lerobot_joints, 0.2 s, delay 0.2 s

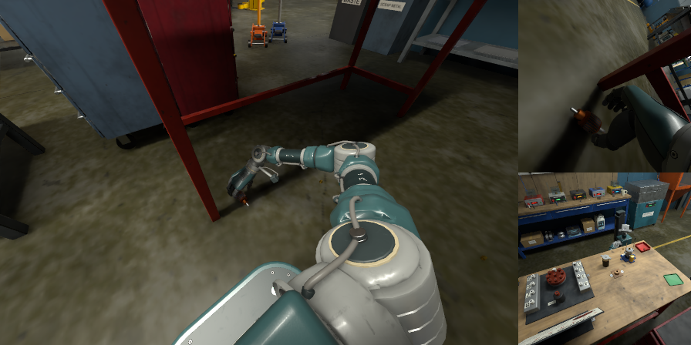R joints 48 59 -74 79 -66 50 84, 511 -259 83, 20 0 -98, 1 100 0, 61, tips 15 9 124, 21 85 125, 4 85 125, -12 86 122, -28 88 109. Torso joints 36. Base. Head -38 50. Camera 112 -50 753, 50 -39 -77, -62 -79 0
{"j1.pos": 48.2, "j2.pos": 59.0, "j3.pos": -73.7, "j4.pos": 78.8, "j5.pos": -66.0, "j6.pos": 49.7, "j7.pos": 84.0, "grip.pos": 63, "thumb_x.pos": 14.8, "thumb_y.pos": 9.1, "thumb_z.pos": 124.1, "index_x.pos": 20.9, "index_y.pos": 84.9, "index_z.pos": 125.2, "middle_x.pos": 3.6, "middle_y.pos": 85.0, "middle_z.pos": 125.5, "ring_x.pos": -12.2, "ring_y.pos": 85.6, "ring_z.pos": 121.7, "little_x.pos": -28.0, "little_y.pos": 87.9, "little_z.pos": 109.2, "t1.pos": 36.1, "forward.pos": 0.0, "left.pos": 0.0, "turn_left.pos": 0.0, "pan.pos": -38.0, "tilt.pos": 50.1}

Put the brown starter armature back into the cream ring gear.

{"j1.pos": 45.7, "j2.pos": 56.0, "j3.pos": -73.8, "j4.pos": 74.1, "j5.pos": -65.3, "j6.pos": 48.6, "j7.pos": 80.4, "grip.pos": 69, "thumb_x.pos": 14.9, "thumb_y.pos": 6.4, "thumb_z.pos": 124.0, "index_x.pos": 20.9, "index_y.pos": 87.8, "index_z.pos": 125.1, "middle_x.pos": 3.6, "middle_y.pos": 87.1, "middle_z.pos": 125.4, "ring_x.pos": -12.2, "ring_y.pos": 88.6, "ring_z.pos": 121.6, "little_x.pos": -27.5, "little_y.pos": 90.0, "little_z.pos": 108.5, "t1.pos": 36.1, "forward.pos": 0.1, "left.pos": 0.0, "turn_left.pos": 0.0, "pan.pos": -37.9, "tilt.pos": 50.0}
